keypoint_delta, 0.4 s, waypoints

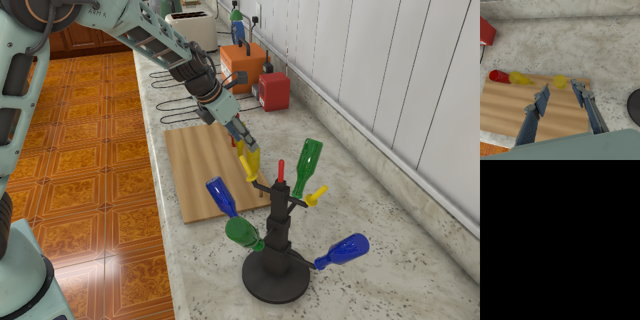R -1 512 813, 41 86 29, 59 0 -81, 55. Base. Camera 680, -1 58 81, 100 2 0

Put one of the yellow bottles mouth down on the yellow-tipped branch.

R523547516499501500499501500 B500500500
